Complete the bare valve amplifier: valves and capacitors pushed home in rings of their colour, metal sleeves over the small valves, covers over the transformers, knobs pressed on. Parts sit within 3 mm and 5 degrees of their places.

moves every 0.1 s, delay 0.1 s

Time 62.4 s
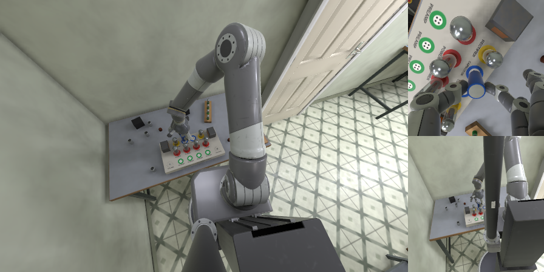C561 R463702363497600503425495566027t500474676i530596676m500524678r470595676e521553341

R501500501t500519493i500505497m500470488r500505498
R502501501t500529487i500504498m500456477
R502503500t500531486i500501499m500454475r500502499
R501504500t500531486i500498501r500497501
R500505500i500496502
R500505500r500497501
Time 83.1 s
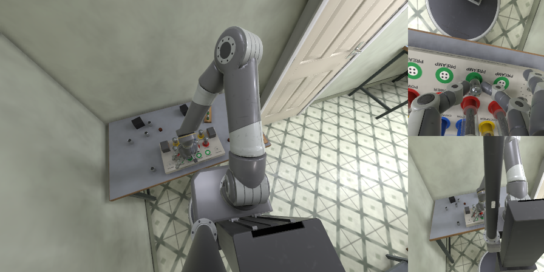C561 R474713331495600497411494455018t500477674i530596676m500518678r470595676e521556344

R501462502t500487501i500517491m500512500r500520489
R502451506t500490501i500517490m500509500r500518490e538471471
R506451517500501500500t500497501i500516489r500515490e538473468
R509457531t500501501i500513490r500512491e535480473
R511469544i500510492r500510492e532494488
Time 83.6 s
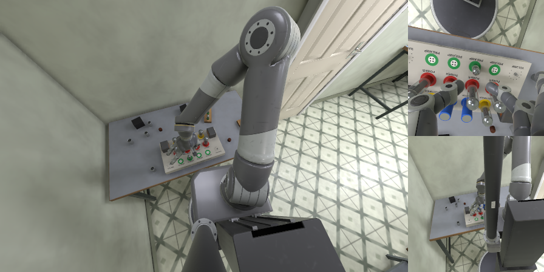C561 R474691334495600499410495456040t500466675i530614666m500530678r470614665e535542330

R514483554500501500500i500506495e528507504
R515496559500502500500t500501500r500503497
R516505560500502500500
R515510560501502500500r500501499
R515512559
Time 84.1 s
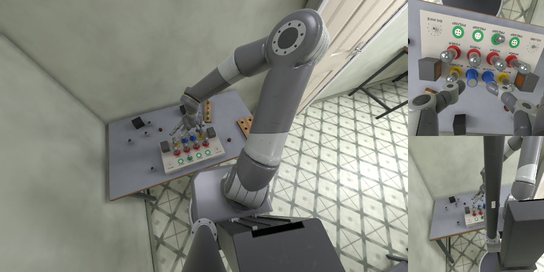C561 R482684363494600498410494458039t500468676i530625657m500530678r470624657e549546332

R516514558
R516514558502502500500
R515514558e505528522
R515514558502501500500e504531523
R515515559502501500500e501531522
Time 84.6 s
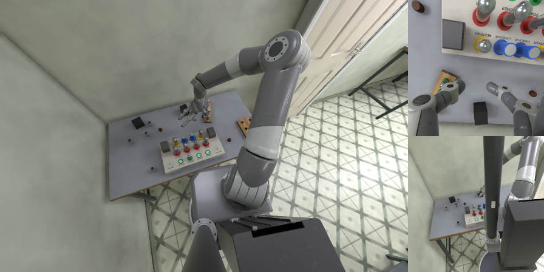C561 R491691395494600499409494460039t500468676i530625657m500530678r470625657e554561345

R515514559502502500500e498532521
R515514558e496534520
R515514558502501500500e493536520
R515515557e490537519
R514515556502502500500e486540518
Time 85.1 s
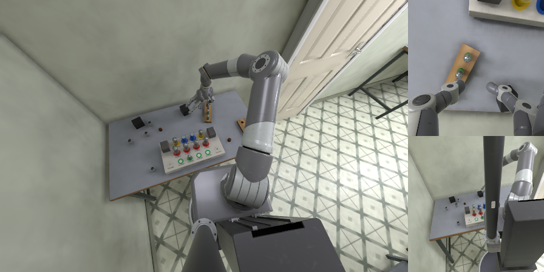C561 R499698425494600500408494462039t500468676i530625657m500530678r470625657e553580357

R513515552e483541516
R511514546503501499500e481539514
R510513540e480538511
R507513529502501500500
R504513520
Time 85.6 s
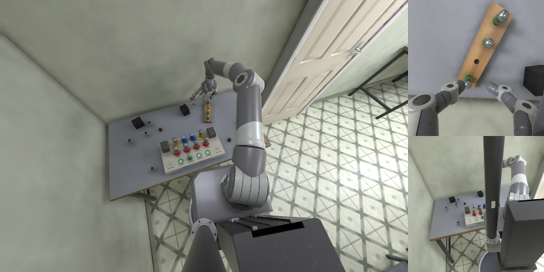C561 R507706452494600502407495464039t500468676i530625657m500530678r470625657e543604366

R501508510
R500502503
hold
hold
R500508500t500505500m500496500
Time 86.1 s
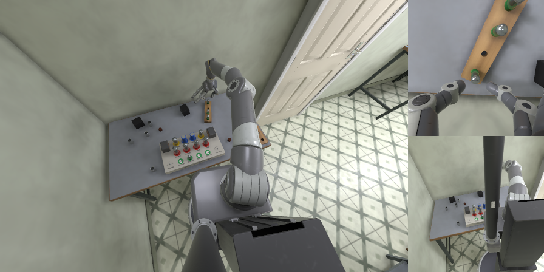C561 R509711460494600503407495465039t500468676i530625657m500530678r470625657e539611367

R500515500
R499519500t500505500m500496500
R500519500t500505500m500496500
R500514500t500505500m500496500
R500508500t500505500m500496500
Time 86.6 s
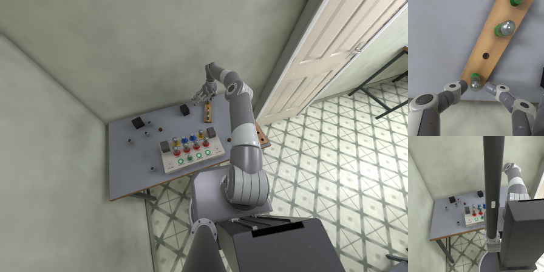C561 R508717460494600503407495464030t500472676i530625657m500526678r470625657e538616368

R500503500t500505500m500496500
Rt500505500m500496500
R501500500t500505500m500496500
Rt500502500m500499500
R500500500t500502499i500499501m500496499r500498502
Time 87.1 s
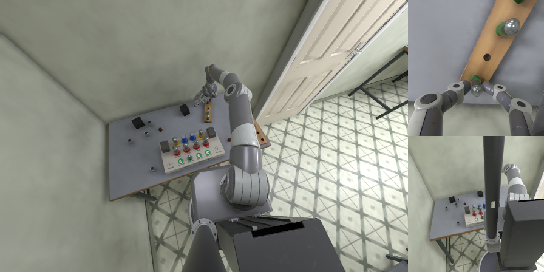C561 R509720460494600503407495465018t500479676i530625657m500521678r470625657e537618368

R500498500t500503499i500495504m500494498r500495505
R500488500t500504498i500493506m500492497r500493506
R499475498i500493506m500493498r500492506
R495468487500499500500i500492506r500493506
R492466476500498500500t500504499r500492506
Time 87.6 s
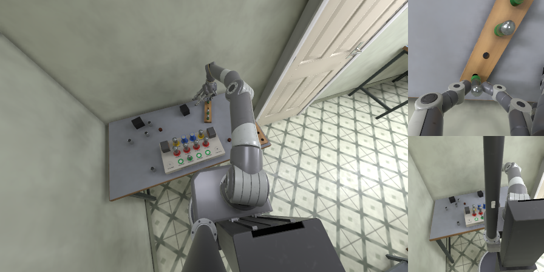C561 R509715459494600503407495465017t500480676i530619662m500520678r470618663e539613367

R490467468499498500500i500496503r500492505e522454489
R487473461499497500500i500496503r500498501
R483478456499497500500
R481481450499496500500
R480483444499495500500
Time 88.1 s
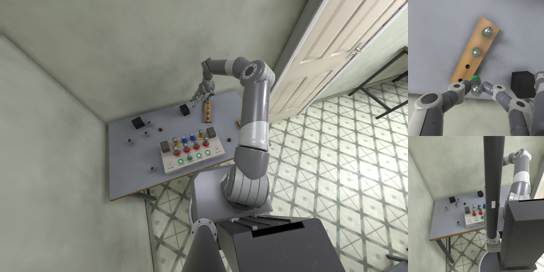C561 R502699441494600504408496460017t500480676i530611668m500520678r470607671e549587361

R480485442499496500500
R479486442499496501500e506468481
R479487442498495501500e504472482
R479487442498495500500e499473482
R479487442499496500500
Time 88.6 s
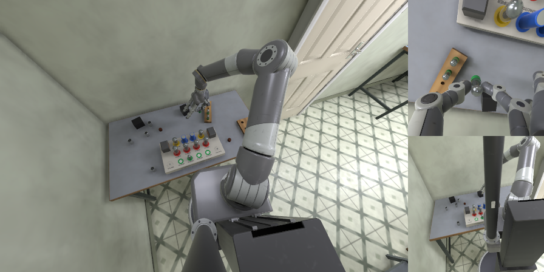C561 R490691409494600503412496452017t500480676i530610669m500520678r470608670e552566349

R478488442499496500500
R478488442499495500500
R479487442499495500500
R479487442499495500500e492480481
R479488442499495500500e491482482
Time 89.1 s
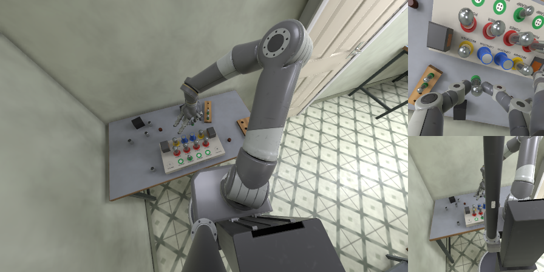C561 R478684377494600503417496445017t500480676i530610669m500520678r470608670e547550337

R479490443499496501500
R478492443498496501500
R478498442498495500500
R479507443499495500500
R482520451499496500500e472503506
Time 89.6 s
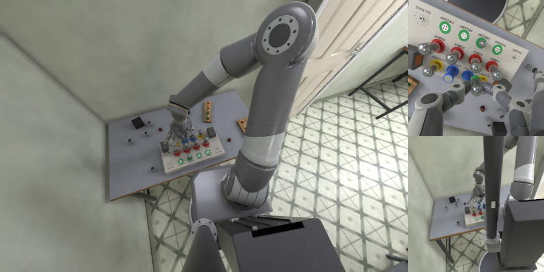C561 R466679345494600502422496438017t500480676i530610669m500520678r470608670e539540327

R485531461499497500500e468512516
R490541474499498501500e462519521
R494549486e458524523
R498544493500499501500e464524520
R500531498e476519513
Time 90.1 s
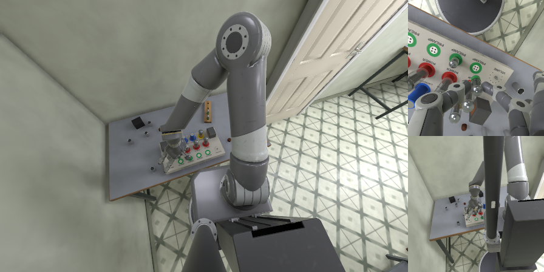C561 R459699326494600501424496435017t500480676i530610669m500520678r470608670e518548335

R501517500e487511506
Re495504501
R500500501
hold
hold
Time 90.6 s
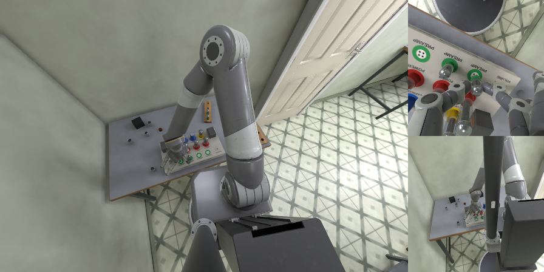C561 R459708325493600501425495434017t500480676i530610669m500520678r470608670e511553339

hold
Rt500508497i500502499m500488496r500507495
R500501501t500516494m500476490
R500502502499500500500t500525488i500500499m500464481r500505497
R500503501t500526487i500499500m500462479r500501499
R501504501i500498501r500498501
R500505500t500525488i500492505r500497502
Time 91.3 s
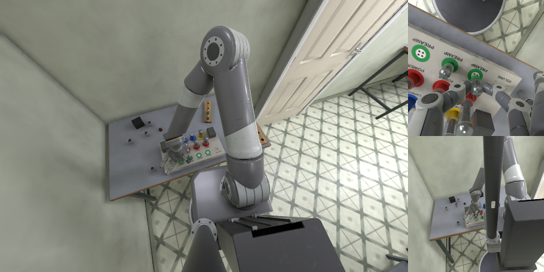C561 R459708326493600500425495434014t500481675i530610669m500519677r470612668e511554340

R500506500r500494504
R500506500i500492504r500494504
R500505500i500496502m500461479r500496502
R501506500i500496502
R500507500i500495502r500499500
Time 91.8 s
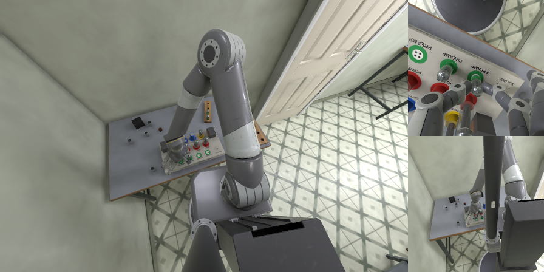C561 R459711326493600500425495434014t500482675i530601674m500519677r470605672e509556341

R500508500i500496502m500462480r500496502
R500509500
R500508500t500524489i500498501r500495503
R500505500
hold
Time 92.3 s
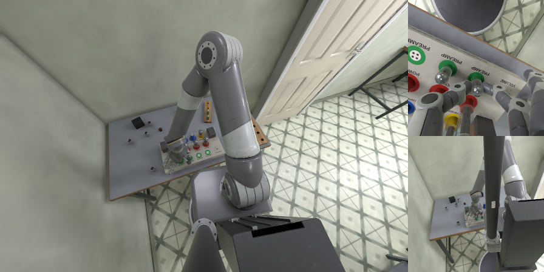C561 R459713326493600500425495434013t500482675i530596676m500519677r470600674e508557342

hold
R500504500t500514494m500478491
R499502500t500501500m500497500r500501500
R499501500t500499500m500501500
R500499500t500498500m500502500
R500491500t500497500m500503500
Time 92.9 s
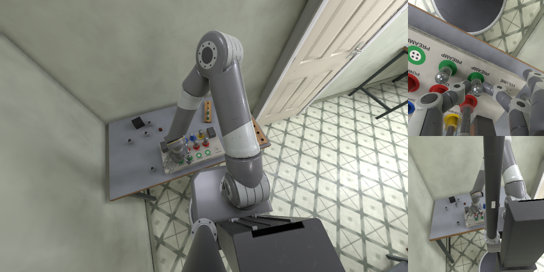C561 R459713326493600500425495434016t500480675i530595676m500520678r470600675e508557342

R500480500t500492500i500507496m500506500r500505496
R500467500t500488500i500517491m500508500r500514491
R500459500t500491500i500523486
R500457500i500518488r500514490
R500461500500500499500i500512491r500510492
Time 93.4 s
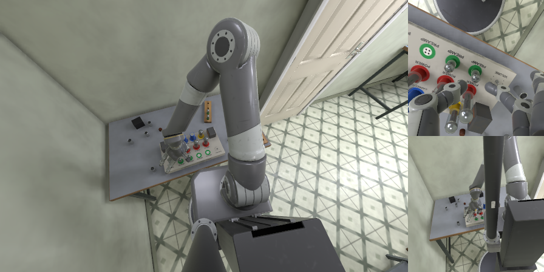C561 R459699326493600501425495434034t500470675i530610669m500528678r470610668e517547335

R500474500i500508493r500510492
R500487500r500508493
Ri500502498
hold
Ri500503497r500505496
